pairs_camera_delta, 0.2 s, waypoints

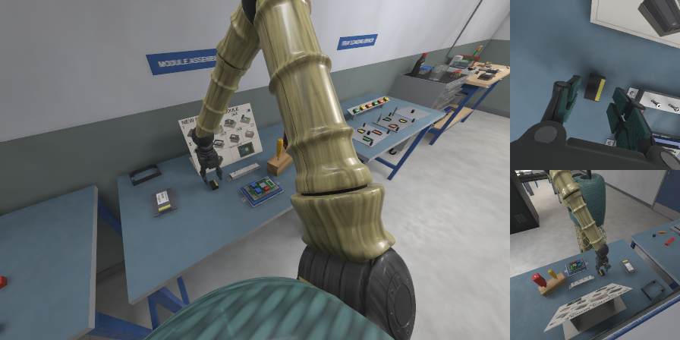R -207 36 849, 0 74 68, 86 -34 37, 56. Base. Head -43 42. Camera 1514, 0 -74 -67

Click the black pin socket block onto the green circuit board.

position x=-1 y=+9 z=+9 | head pan=+0.2 tilt=+0.0
